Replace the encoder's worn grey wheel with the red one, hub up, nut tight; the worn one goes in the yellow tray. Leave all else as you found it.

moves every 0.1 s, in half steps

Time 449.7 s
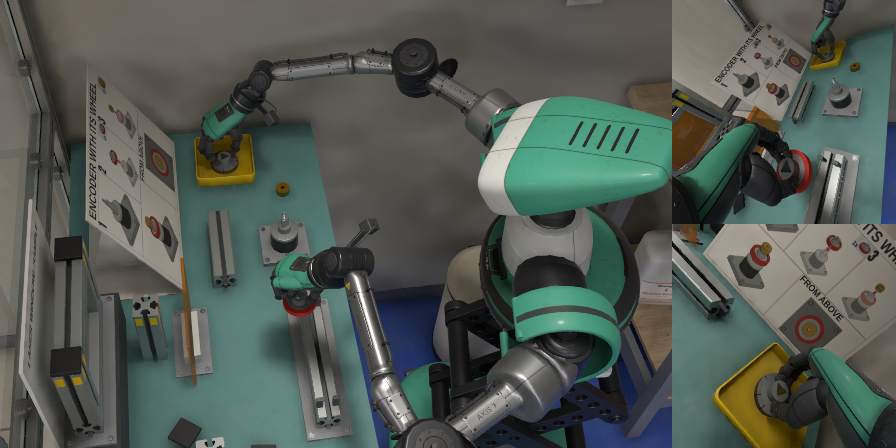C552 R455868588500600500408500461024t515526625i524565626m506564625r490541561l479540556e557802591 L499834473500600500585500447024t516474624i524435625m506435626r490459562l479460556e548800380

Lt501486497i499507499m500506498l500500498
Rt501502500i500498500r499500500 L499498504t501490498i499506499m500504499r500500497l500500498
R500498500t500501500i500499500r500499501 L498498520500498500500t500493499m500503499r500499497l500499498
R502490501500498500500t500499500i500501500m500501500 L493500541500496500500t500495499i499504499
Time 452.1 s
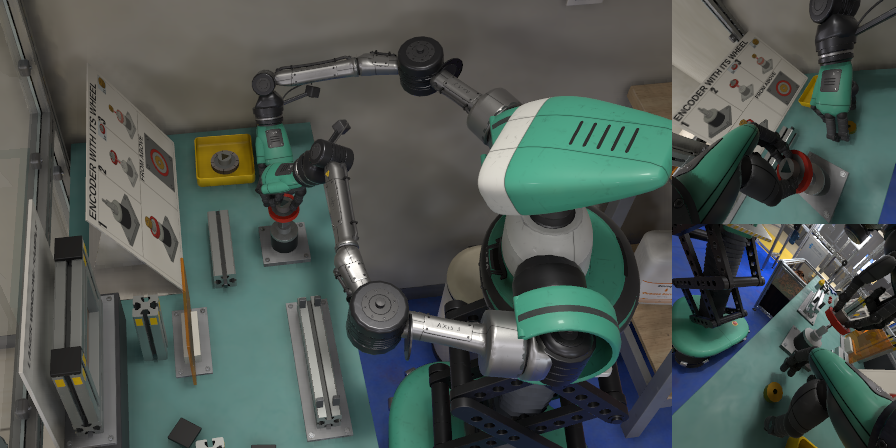C552 R489866569500600500524500403068t515505625i523588625m506588625r490540566l478539560e560803594 L490838531500600500593500462024t515475624i524435625m506435626r490459562l479460556e532798437

L501500498t501486497i499507499m500505498r500500497l500500498
L501502498500502500500t501490498i499506498m500504498
L501506498t501493499i499505499m500503499r500499497l500499498
L501510498500502500500t501495499i499504499m500502499
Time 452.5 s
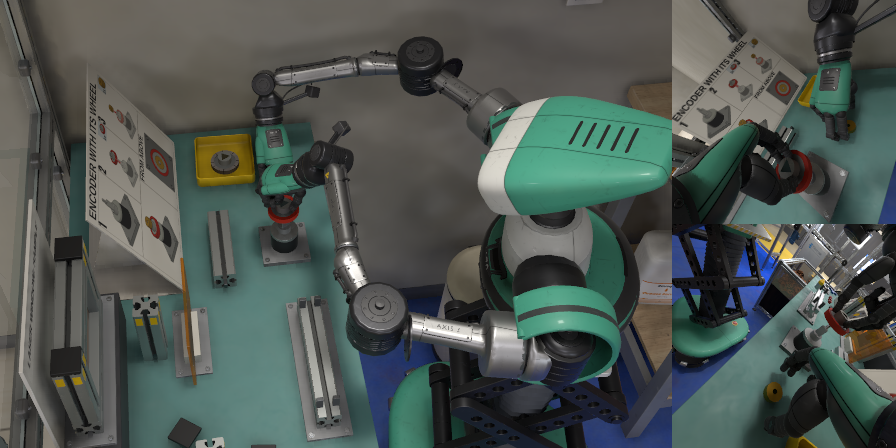C552 R489866569500600500524500403068t515505625i523588625m506588625r490540566l478539560e560803594 L490839531500600500592500462023t516474624i524436626m506435625r490459559l479460554e532798437

L501512498t500496499i499503499r500499499
L500514500t500496499m500501500r500500501l501500501
L500516500t500497499r500501502l501501502
L502516501t500496499r500501503
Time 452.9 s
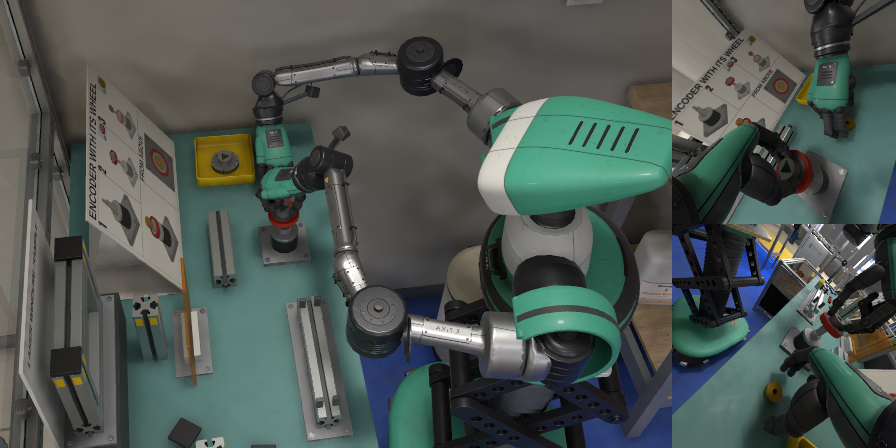C552 R488866569500600500524500403068t515505625i523588625m506588625r490540566l478539560e560803594 L490843531500600500592500461024t515475624i524436626m506435626r490458559l479460554e531800437

L502514501t501493499m500502499
L500512500t501491498i500504499m500503499r500499500
L501510498t501490498i500505499m500504499r500499498l500499498
L501506498m500503499r500500497
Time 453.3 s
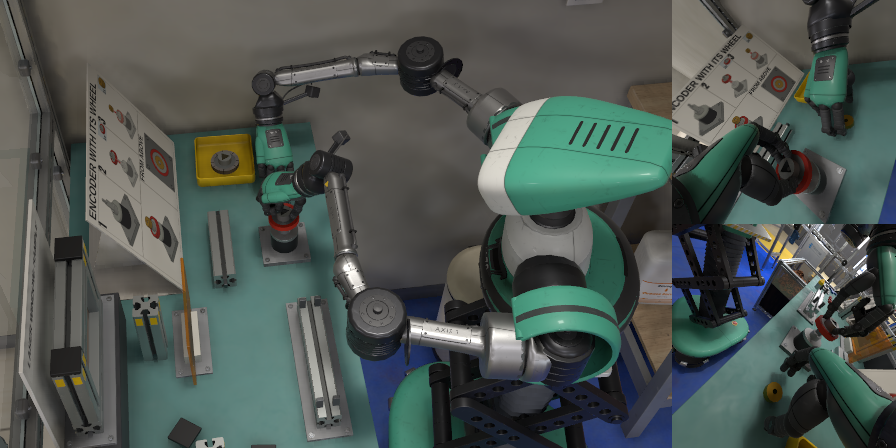C552 R489866569500600500524500403068t515505625i523588625m506588625r490540566l478539560e560803594 L490845531500600500592500461023t515474624i524435626m506435626r490458560l479460554e531801437

Lt501492499r500499497l500499498
Lt501494499i499504499m500502499
L500498500t501495499i499503499r499500500
L500500500t500496499m500501499r500501502l500501501
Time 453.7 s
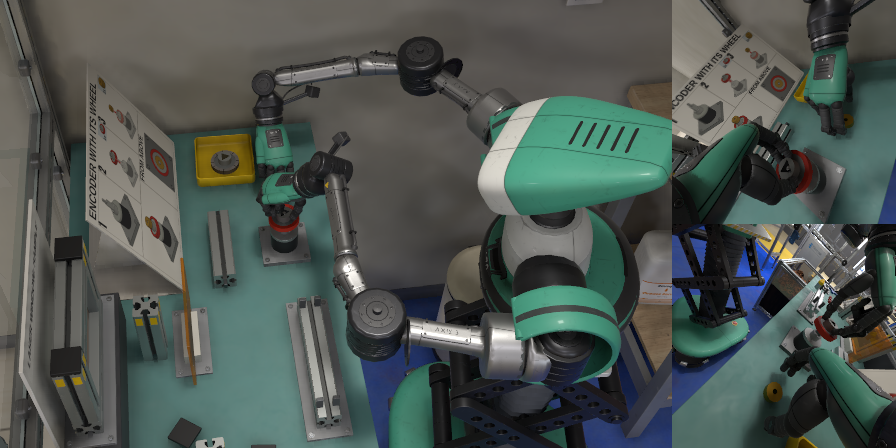C552 R489866569500600500524500403068t515505625i523588625m506588625r490540566l478539560e560803594 L490846531500600500592500461024t516474625i524435626m506435626r490458558l478459552e531802436

L500506500t500497499r500501503l500501502
L500512500m500501500r500501503l501501503
L500514500t501493499m500502500e500500500
L500514500t501489498i499505499m500504499r500499500l501500500
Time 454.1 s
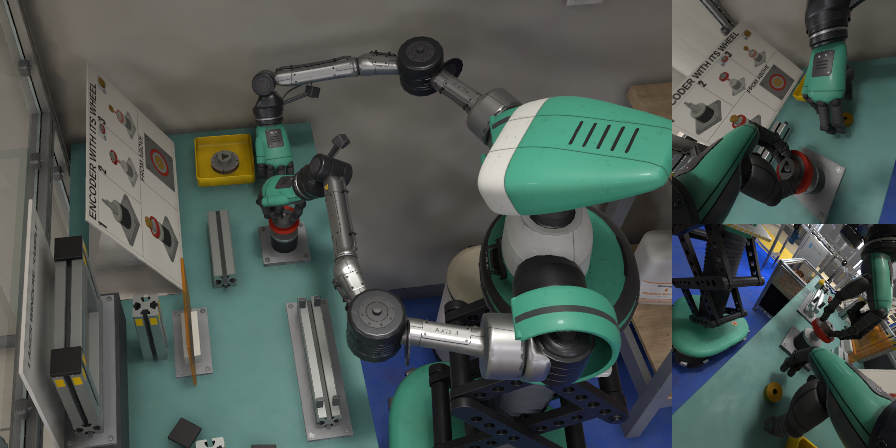C552 R489866569500600500524500403068t515505625i523588625m506588625r490540566l478539560e560803594 L490848531500600500592500461024t516475624i524436625m506435626r490459561l479460555e531802437

L500510500t501486497i499506498m500505498r500499498l500499498
L501510498t501489498m500504499r500499497
L501508498t500492498i499504499m500502499l500499498
Lt500494498r500499498
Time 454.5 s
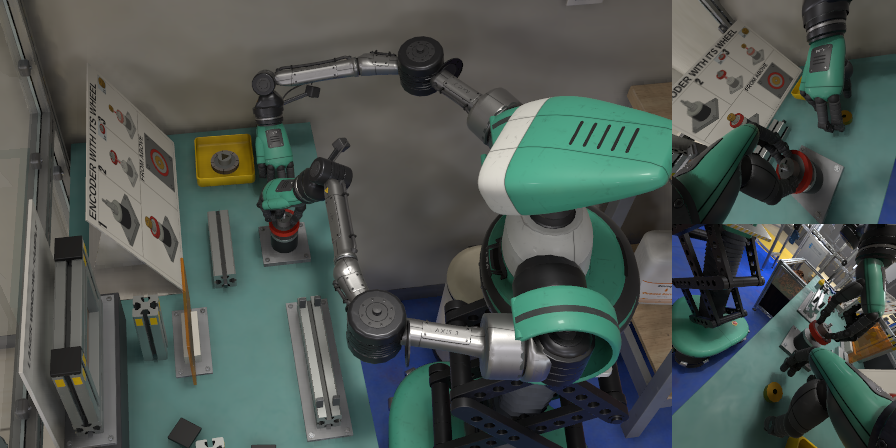C552 R489866569500600500524500403068t515505625i523588625m506588625r490540566l478539560e560803594 L490850531500600500592500461023t516474625i524436625m506435625r490458558l479459553e531803436

Lt500495499i500503500m500501500r500500499
Lt500494499i500504499r500500501l500500501
Lt500490498i499506498m500504499r500500501
Lt500491498r500500499l500500499
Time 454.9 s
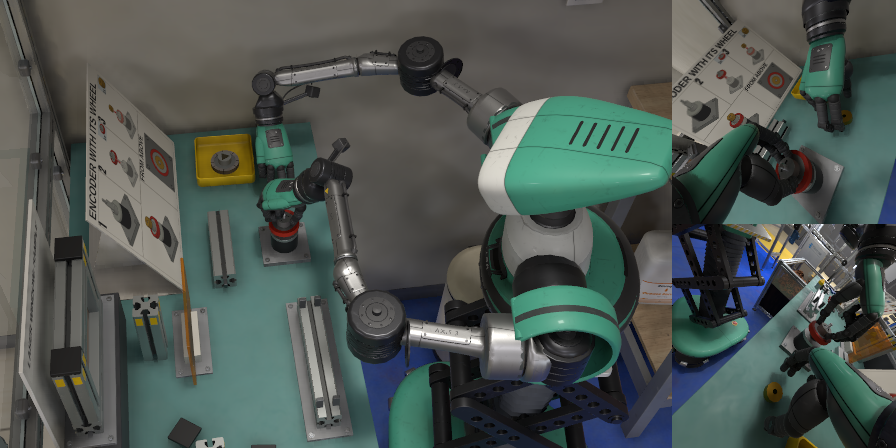C552 R489866569500600500524500403068t515505625i523588625m506588625r490540566l478539560e560803594 L490850531500600500592500461023t516474624i524436625m506435626r490458559l478459553e531803436

R500502500t500504500i500496500m500496500 Lt500495499i499503499m500502499r500500499l500500499
R499510497t500509500i500490500m500490500 L500498500t500499500i500501500m500499500
R498516496t500511500i500488500m500488500 L500490500t500501500i500499500l500500501
R498522496t500511500i500488500m500488500 L500474500t500502500i500498500m500498500
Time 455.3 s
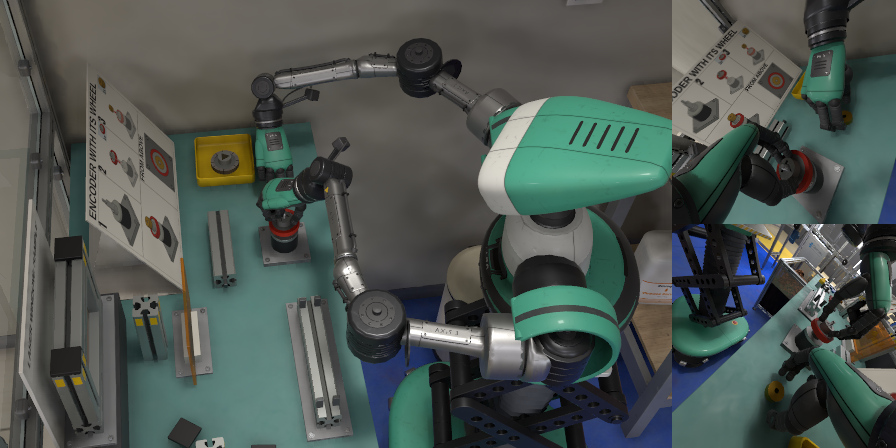C552 R488868569500600500524500403048t515514625i523577625m506577625r490540566l478539560e559804593 L490849531500600500592500461026t516476625i524434626m506434626r490458558l478459553e531803436

R499524497t500510500i500488500m500488500 L501456496t500502500i500498500m500497500
R501520498t500510500i500493500m500490500 L502446490500504500500t500503500i500496500m500495500r500500501
R501512498t500509500i500495500m500495500 L508446474t500508500i500490500m500491500r500501504l501502503
R500506500t500504500i500501500m500497500 L515460447500504500500t500513500i500486500m500487500r500501505l501501504e497478444
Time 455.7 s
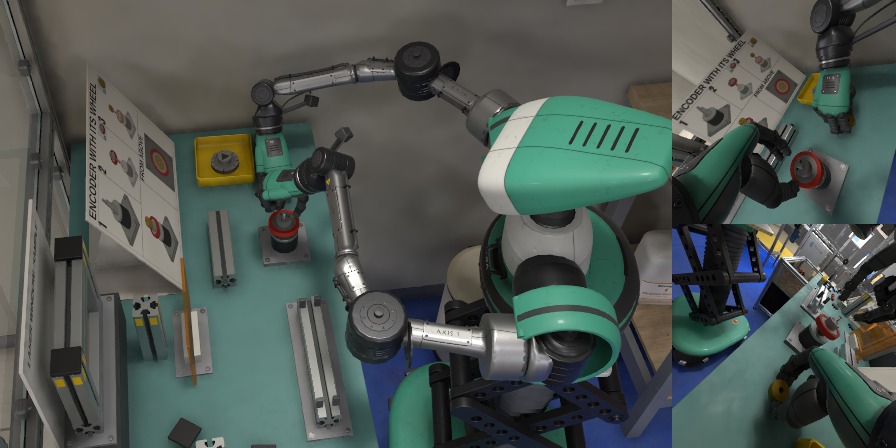C552 R488872569500600500524500403028t515524625i523569626m506567625r490540566l478539560e559805593 L491840529500600500592501460035t516479625i524429626m506428626r490458559l478459554e531799434

R500504500t500504499i500497500 L518472425500506500500t499516500i500484500m500484500l500500503
Rt502520494i499489497m500491497r500500498l500500498 L522478413498506499500i500488500m500488500l500500502
R501498498500498500500t503533487i498481494m499485493r500500497l501500497 L523480411498506499500r500500502l500500502
R502480501500496500500m499485493 L523478411498506499500
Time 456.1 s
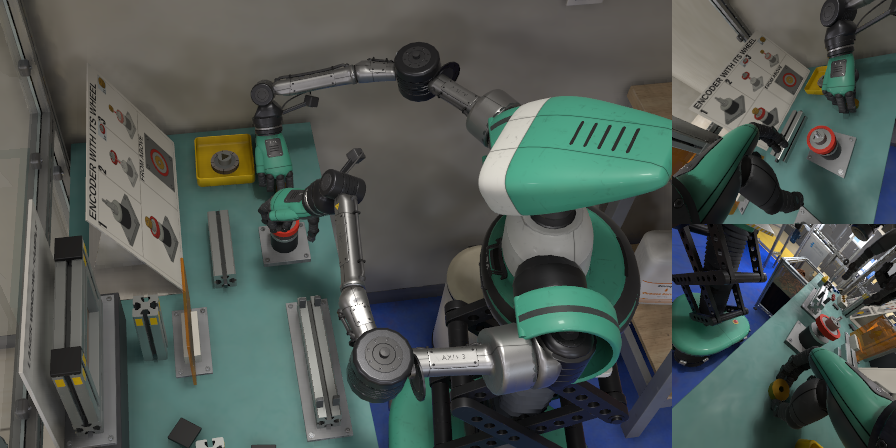C552 R488872569500600500525500403023t515528624i524568625m506565624r490540564l479539557e558805593 L496834509499600500590501456067t515495625i524412626m506412626r490459564l478460558e532797416

R499458497500486500500t503529489m499486494r500500497l501501497e492478494 L523478411498506499500r500500502l500500501e521494410
R501436484500464500500t503523493i498485496m500489496r500500497 L526478411498506499500e527492412
R504422466500442500500t502516495i499489497m500492497l500500498 L524478409499506497500r500501501e533496414
R505414450501428498500t502514496i499491498m501493498r500500497l500500498 L522478408499506497500r500501501l501501501e539498415
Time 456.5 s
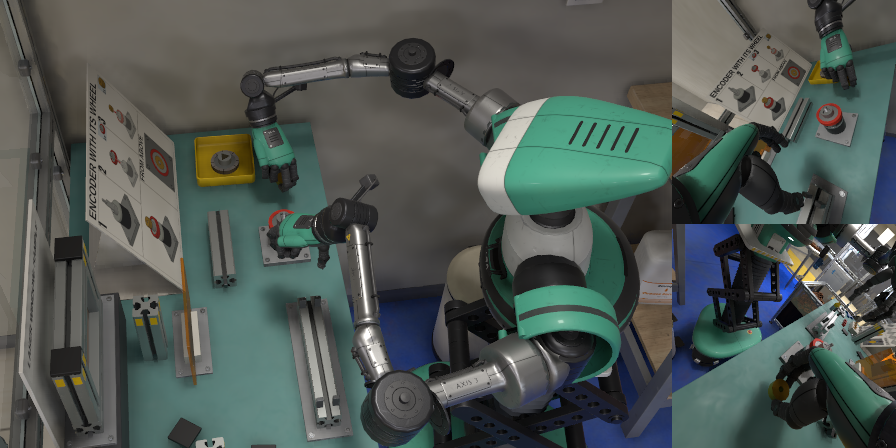C552 R489858564499600499553500415023t515527624i524567625m506564625r490540561l479540555e555800589 L501829491499600501588501452068t515495625i524412626m506412626r490459566l478460559e537796397

R504412442503422499500t502512497i499492498m500495498l500500498 L524480409498506499500
R503414436503420499500t502510498m500495499r500501497l500501498 L524480412
R505422430501420498500m500496499l500501498e456460433 L521480420498504499500
R507442420501418498500e462440425 L517484437
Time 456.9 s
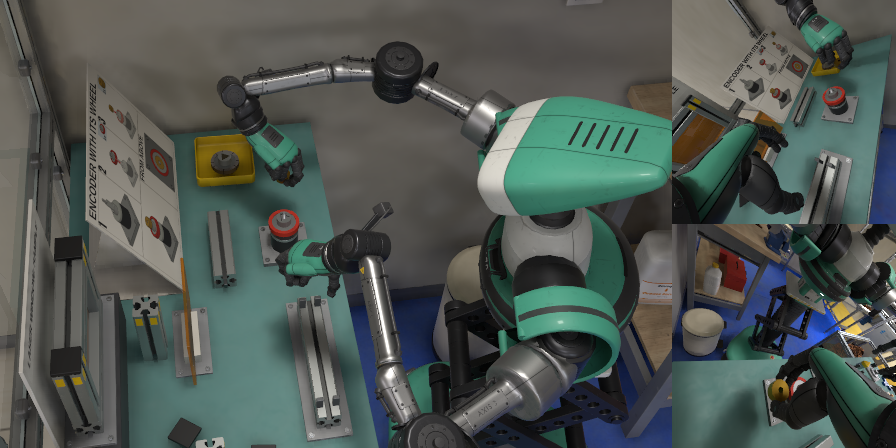C552 R489841550499600500591500458024t515526624i524567625m506564625r491541557l479541552e545793577 L505825473499600500586501449068t515495625i524412626m506412626r490460566l479461560e548796381

R507464412501420498500t501510498i499494499r499501499l500501499e469430418 L512490458499504497500
R508482411501428498500m500497499r499501499e474440419 L506496480
R506498421501438498500t501509498e482468431 L502500494
R503510446500450500500t501508498i499495498m500498499r500501499e486488454 L499500502500500500500
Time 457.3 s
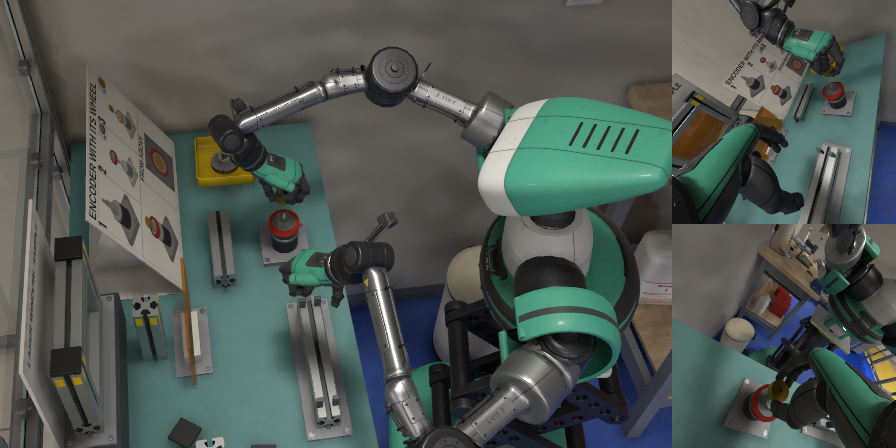C552 R491839533500600500600500508025t515526624i524567626m506564625r490542556l478542551e540781561 L506824469500600500585500448068t515495625i524412626m506412626r490460566l479461560e552797376

R503516471500464500500t501506499i499496499r500501500e493500475
R502518490500478500500r500500501l500500501e495506489
R501512498500490500500t501510498i499494499m500497499e498504496
Rt502514496i499492498m500495498e498502499
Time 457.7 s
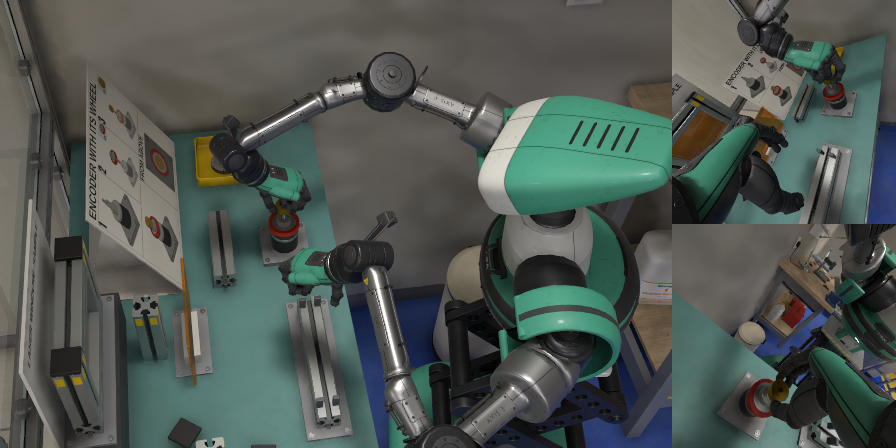C552 R491842531500600500598500521025t515526625i524567626m506564625r490542557l478542552e539782558 L506824469500600500585500448068t515495625i524412626m506412626r490460566l479461560e552796376

R500500500500500500500r500501499l501500500
Rt501513497i499491498m500494498l501500499
Rt501513497
Rt501515496i498490497l500500499
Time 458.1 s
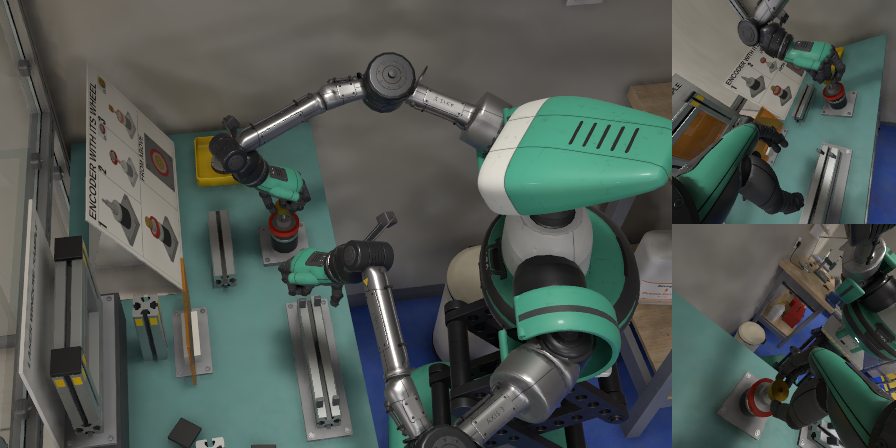C552 R491842531500600500598500522024t515526624i524567626m507564625r490543556l479542551e539782558 L506824469500600500585500448068t515495625i524412626m506412626r490460566l479461560e552796376

Rt501513497i498492498
R502500497t502512497m499495499
R503502495i499493498
R502504497t502511498m500496499
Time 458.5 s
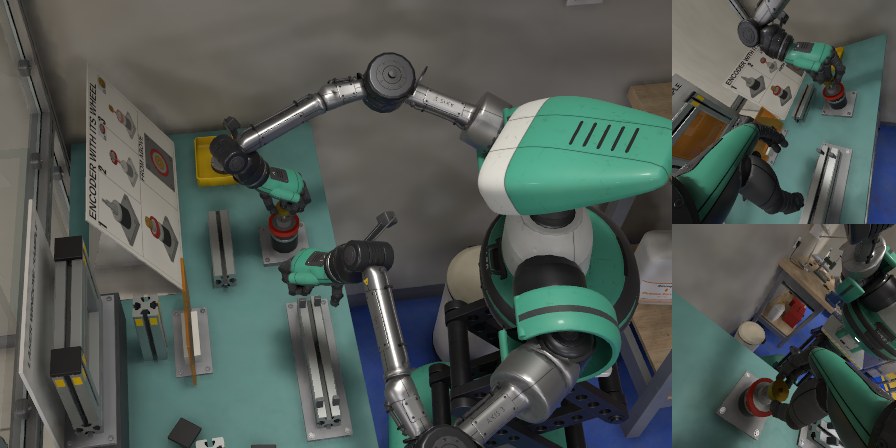C552 R491842530500600500598500522024t516526624i524567626m506564625r490543556l478542551e539782558 L506824469500600500585500448068t515495625i524412626m506412626r490460566l479461560e552796376

R501504498t501510498
R500506500i499494498
R500510500t501509498i499494499m500497499
R500512500t501508498i499495499m500498499
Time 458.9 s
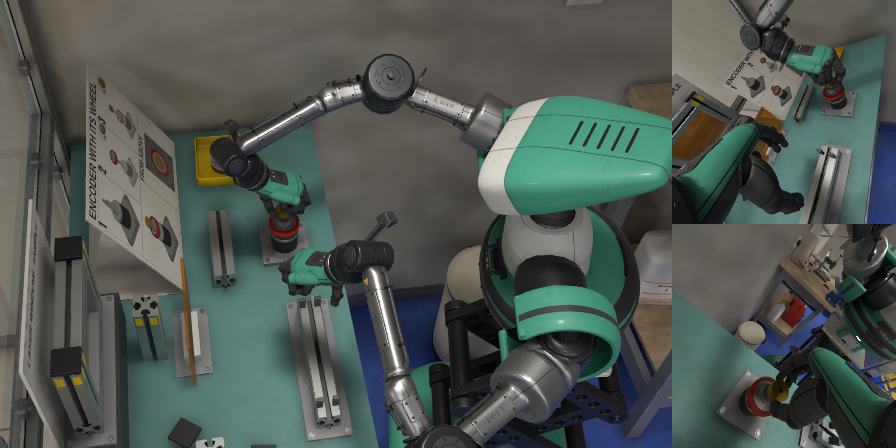C552 R491844530500600500598500521025t516526625i524567625m507564625r490543556l478542551e538783558 L506824469500600500585500448068t515495625i524412626m506412626r490460566l479461560e552796376

R500512500l500500501
R500514500t501509498
R500510500t501512497i499492498m499495498
R500504500t501514497i499491498m499494498
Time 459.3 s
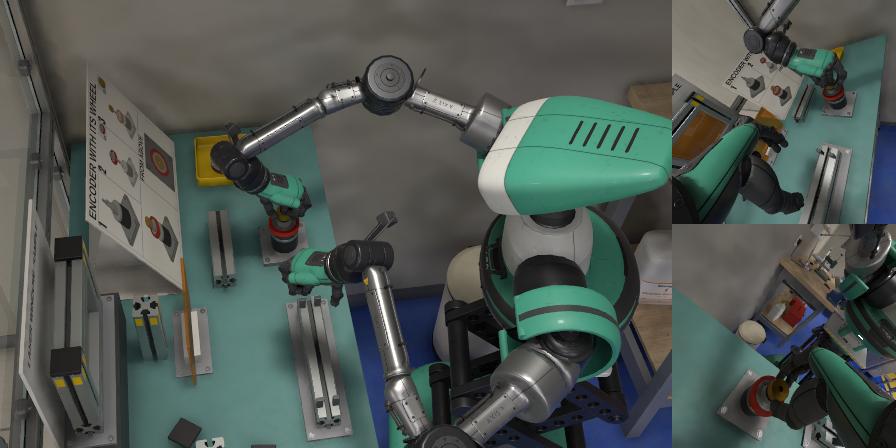C552 R491846530500600500598500521024t516527624i524568626m506564625r490543556l478542552e538784558 L506824469500600500585500448068t515495625i524412626m506412626r490460566l479461560e552796376

Rt501515496i499490497l501500500
Ri499489497m500493497
Rm500494498
Rt500514497i498490497l500500499
R500500500500512500500
R499500502500528500500e499502504
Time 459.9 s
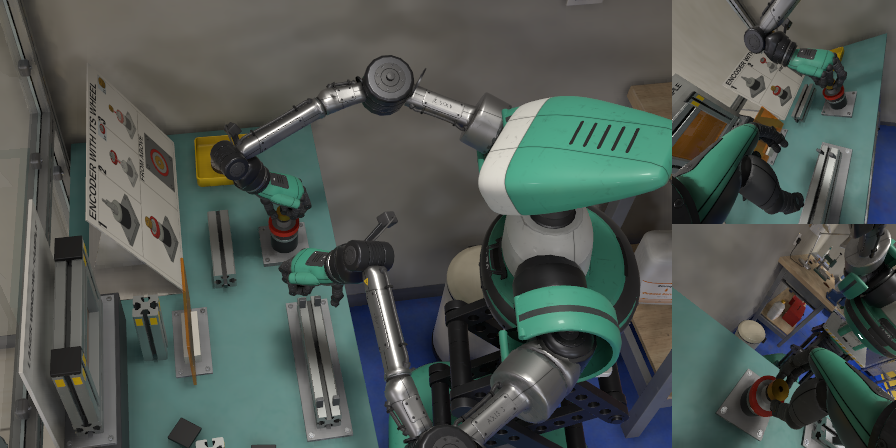C552 R491846530500600500598500518024t515527624i524567626m506564625r490543556l478542551e538784558 L506824469500600500585500448068t515495625i524412626m506412626r490460566l479461560e552796376

R499500502500548500500t501512497i499491498m500495498
R499500502499566502500t502511497i499492498m500496498
R499500504499584502500t502509498i499493499m500496499e517502549
R501500503498600499500t502508498m500497499
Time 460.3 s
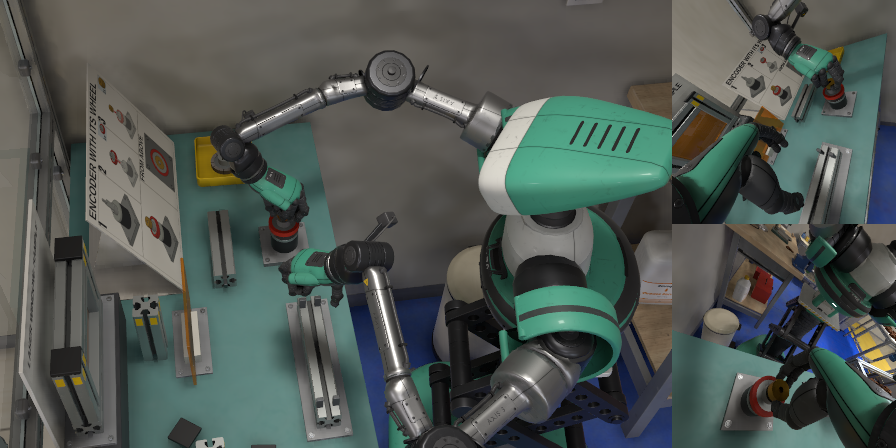C552 R491846530499600500596501473024t514526624i524567626m506564625r490543556l478542551e540785564 L506824469500600500585500448068t515495625i524412626m506412626r490460566l479461560e552796376

R502502501498608499500t503510498i499493498m500496499e538516585
R502500501497610501500t504510498i499494498m500497499
R503500502499612502500t504509498
R503500502499612502500t504510498
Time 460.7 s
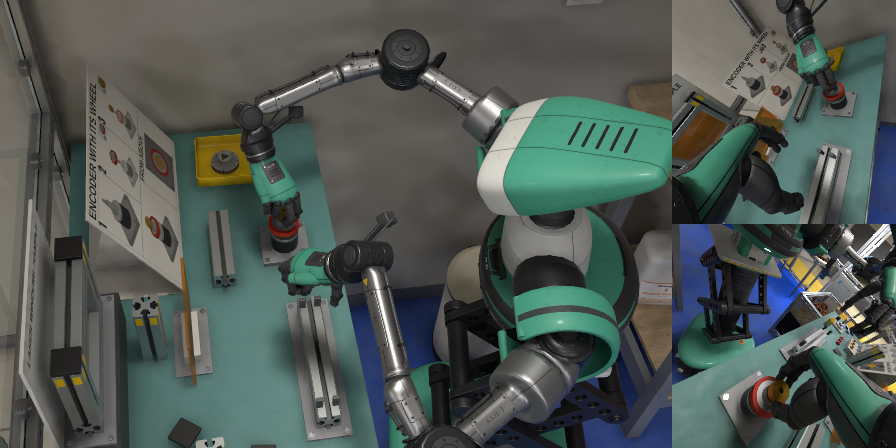C552 R490847530500600501548501412024t513525624i524566625m506563625r490543556l478542551e550787582 L506824469500600500585500448068t515495625i524412626m506412626r490460566l479461560e552797376

R506500502499610502500t504513498m500496499e577490578 Le500502500
R506500502497610501500t505515497i499493498m500495498
R507500500497606501500e571478549
R507502500499598502500t506511498i499494499m500496499
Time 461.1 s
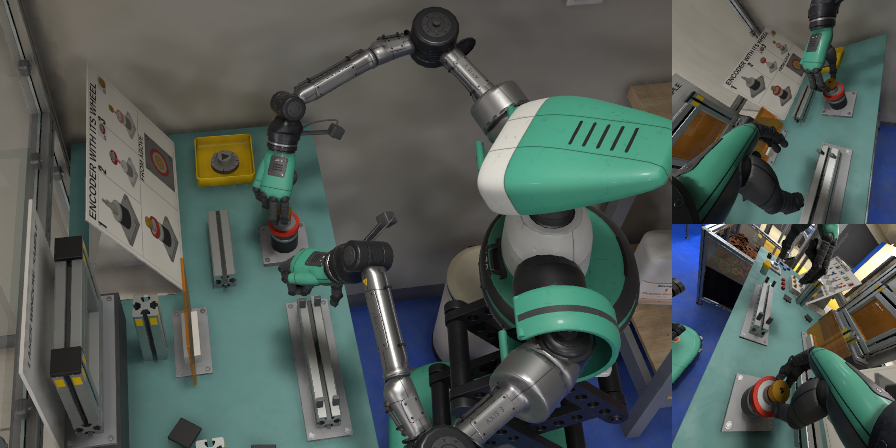C552 R490846531500600501470501405024t513526624i524566625m506564625r490543556l478542551e565784596 L506824469500600500585500448068t515495625i524412626m506412626r490460566l479461560e552797376

R507500497499588502500t506509498i499495499m500497499e546462518
R507500497499580502500t505507499i499495499l501500501
R507502497500574500500t504506499i499496499m501498499r500499501l501499502e519460496
R508502496500570500500t504504499i500497499r500499503l501499503e508480496
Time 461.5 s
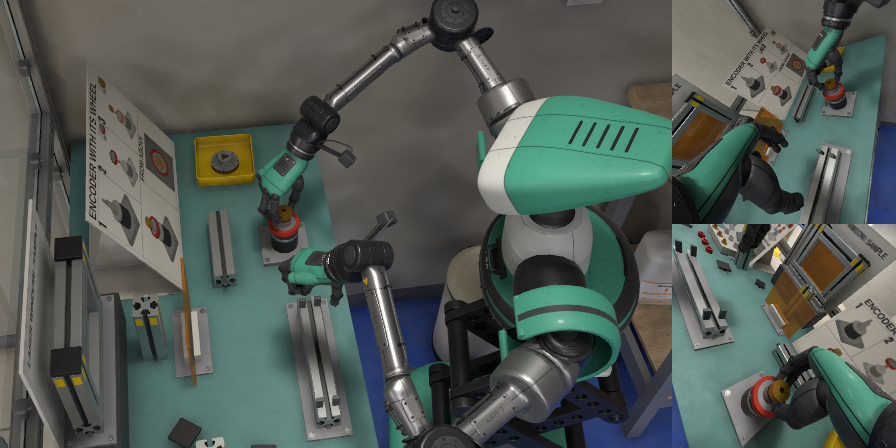C552 R491846531500600500421500439025t513526624i524566626m506565625r490543557l479541551e572776597 L506824469500600500585500448068t515495625i524412626m506412626r490460566l479461560e552797376

R508502496500572500500r500499503l500499503e498500499
R505500496502576501500t504506499m500496499r500499503e485514497
R504502498502582501500t502510498i499495499m500492498e470524491
R503502499502596501500t502516496i498492498m499489496r500500499e449522475
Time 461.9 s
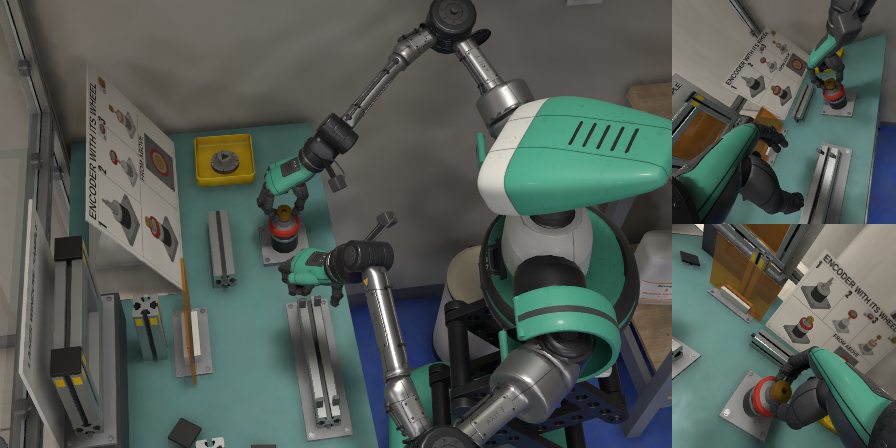C552 R491847531500600499401500489025t515527624i524566625m507567626r490541560l478540554e570778597 L506824469500600500585500448068t515495625i524412626m506412626r490460566l479461560e552797376

R503500499502606501500t503521494i498490497m499486495r500501498l500501498
R501500498503610499500t502519495r500501497
R503500499503612499500t502517495m500487495e426474417
R504500498503612499500t501516496i499492498m500490496r500501498l500500498
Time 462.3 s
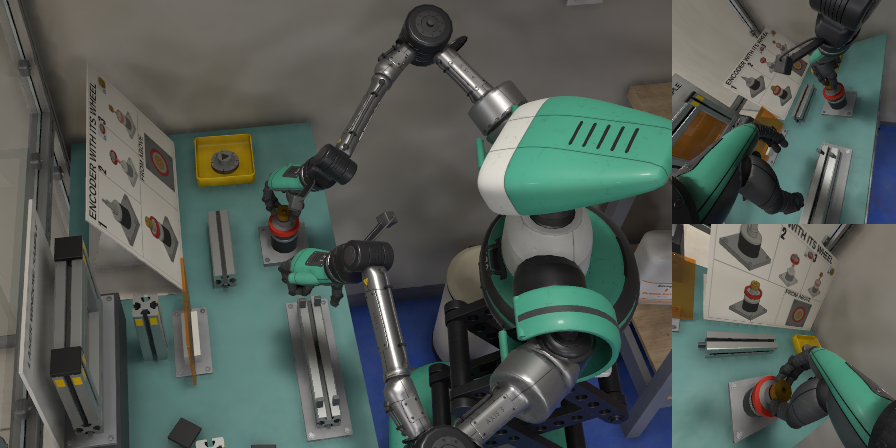C552 R491847531500600499423500563024t517527624i524566625m506566625r490542558l478541552e556776585 L506824469500600500585500448068t515495625i524412626m506412626r490460566l479461560e552797376

R504500498501610498500t500514496i499493498e440488415
R504500498501610498500t500512497m500491497e448496417
R504500498501610498500t500511497i498493498m500492497r499500499l501501500
R504500498501610498500m500491497e464510433
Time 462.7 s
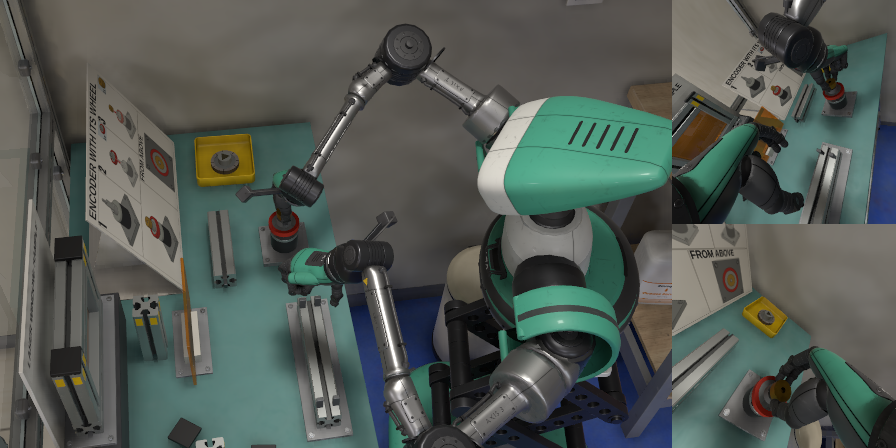C552 R491847531499600499483501598024t517527624i524566625m507566625r490543556l478541551e545776568 L506824469500600500585500448068t515495625i524412626m506412626r490460566l479461560e551797376

R504500498501594498500t499511497i499494498e476502444
R504500498501558498500t499514497i499493499m499490497
R504500498501526498500t499516496i499492498m499489496
Rt499517495i498491498 L503498499
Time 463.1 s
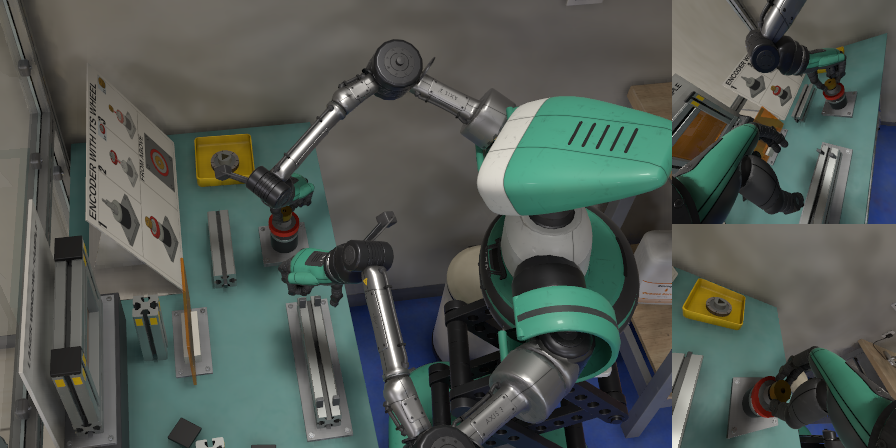C552 R491847531500600500539500592024t517527625i524565625m506565625r489543556l478542551e541777561 L506824469500600500585500448068t515495625i524412626m506412626r490460566l479461560e551797376

R504500498500502500500t499515496i498493498m500491497
Rt498512497i499494498m500493497
Rt498510498i499495499m500493498
R504500498500496500500t499506499i499497500m500496499
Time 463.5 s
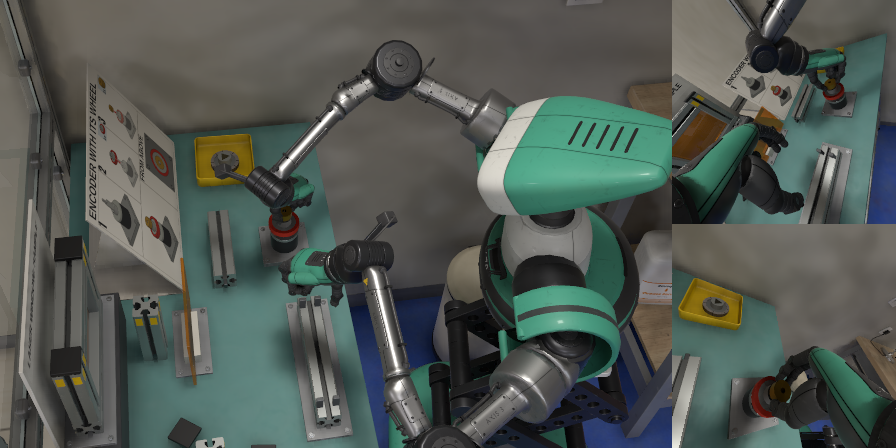C552 R491847531499600500541500591024t517526625i524566625m507566625r489543556l478542551e541777561 L506824469500600500585500448068t515495625i524412626m506412626r490460566l479461560e552797376

R504502498500494500500t500501500i499500500m500499500
R502502497499488497500t500499500i500501500m500501500
R502502497499478497500t500499500m500501500
R501502498500456500500t500498500i500501500m500502500
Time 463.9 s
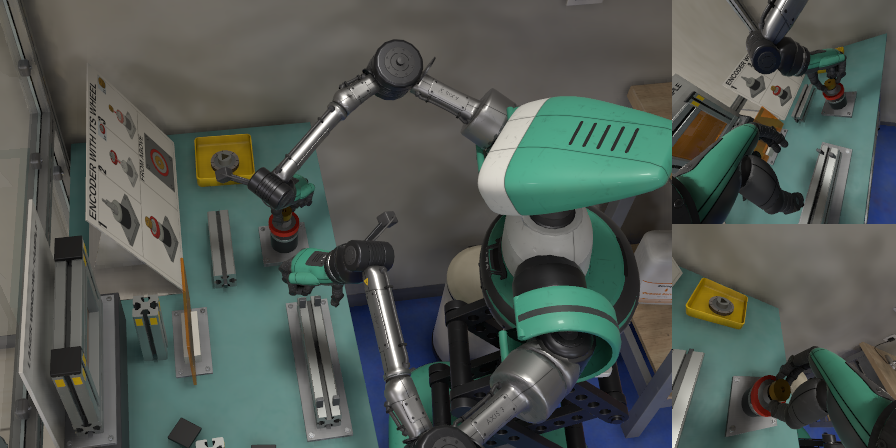C552 R491847531500600500535500594027t517525625i524568626m507567626r489543556l478542551e542777561 L506824469500600500585500448068t515495625i524412626m506412626r490460566l479461560e552797376

R499500502500424500500t500497500i500502500m500503500e521476529
R499500502500398500500t499495499i499505499m500507499r500499502l500499501
R500498500500386500500i499505499r500500504l501498505e544474562
R502498501500386500500t498498500i500503500m500503500r500499504l500499503
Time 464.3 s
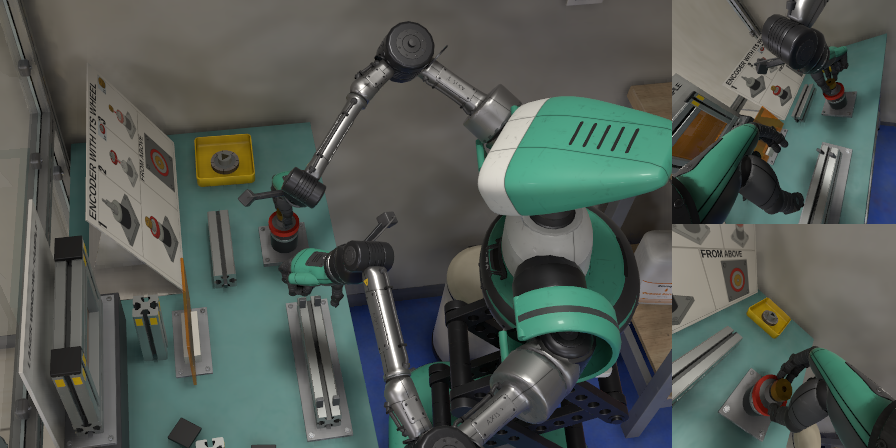C552 R491847530500600500467500594038t517520624i523573625m507573625r490542558l478541553e548772571 L506824469500600500585500448068t515495625i524412626m506412626r490460566l479461560e552797376

R502498501500386500500r501497504l500499505
R500500500499386502500r501498504l500499504
R500500500499386502500r500499505
R500498500500388500500l501499502
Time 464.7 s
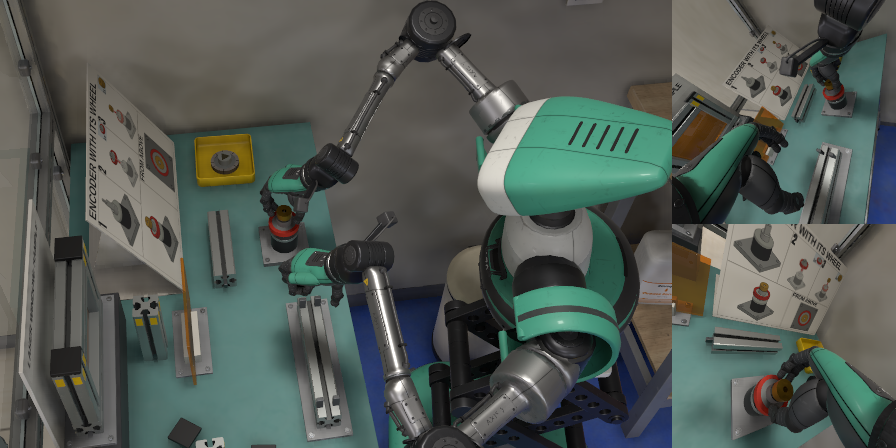C552 R491847530501600500408501538039t515520625i524574626m507574625r490540564l478539558e561775589 L506824469500600500585500448068t515495625i524412626m506412626r490460566l479461560e552797376

R500498500500392500500
R499498502499398502500
R501500503497408501500
R498500503497416501500
